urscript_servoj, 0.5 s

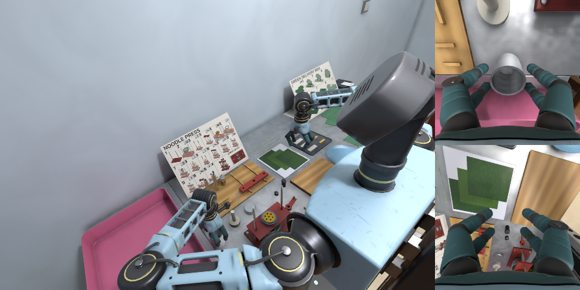R joints 104 68 -106 111 -87 85 30, 442 -298 176, 0 0 -100, -98 -22 0, 46, tips 18 -31 131, 19 31 131, -19 31 131, -19 -31 131. L joints 91 63 -113 118 -101 71 -124, 399 247 64, 0 0 -100, -100 1 0, 61, tips 19 39 131, 19 -38 131, -19 -38 131, -19 39 131. Torso joints 692. Base. Camera -33 374 832, 71 -36 -61, -56 -81 -17
servoj([1.8077, 1.1905, -1.8491, 1.9394, -1.5111, 1.4813, 0.5151]) # right
rq_move(149) # right
set_thumb([0.018, -0.031, 0.131]) # right
set_index([0.019, 0.031, 0.131]) # right
set_middle([-0.019, 0.031, 0.131]) # right
set_ring([-0.019, -0.031, 0.131]) # right
servoj([1.5884, 1.1053, -1.9690, 2.0654, -1.7577, 1.2315, -2.1571]) # left
rq_move(117) # left
set_thumb([0.019, 0.039, 0.131]) # left
set_index([0.019, -0.038, 0.131]) # left
set_middle([-0.019, -0.038, 0.131]) # left
set_ring([-0.019, 0.039, 0.131]) # left
set_torso([0.692])
set_base([0.000, 0.000, 0.0000])

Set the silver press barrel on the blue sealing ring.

set_thumb([0.018, -0.032, 0.130]) # right
set_index([0.019, 0.032, 0.131]) # right
servoj([1.5881, 1.1051, -1.9691, 2.0660, -1.7585, 1.2309, -2.1563]) # left
rq_move(154) # left
set_thumb([0.019, 0.030, 0.131]) # left
set_index([0.019, -0.030, 0.131]) # left
set_middle([-0.019, -0.030, 0.131]) # left
set_ring([-0.019, 0.030, 0.131]) # left
set_base([0.000, 0.000, -0.0001])
